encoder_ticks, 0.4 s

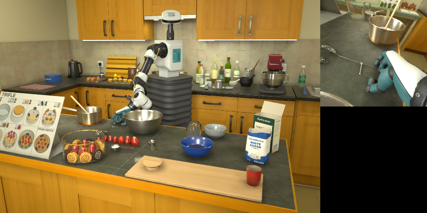R joints 14 42 59 -3 -91 146, 313 -711 -3, 21 -42 -88, -89 -45 0, 26, tips 17 19 106, 17 75 107, 6 44 74, -10 40 66, -21 39 60. Torso joints 446. Base. Camera 1782 -1527 557, -76 60 -25, 62 78 -1
2205,2522,2718,2009,1017,3714,26,17,19,106,17,75,107,6,44,74,-10,40,66,-21,39,60,446,0,0,2048

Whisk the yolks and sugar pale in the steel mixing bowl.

2208,2520,2715,2007,1017,3714,18,17,23,106,17,67,107,6,44,74,-10,40,65,-21,39,60,446,0,0,2048
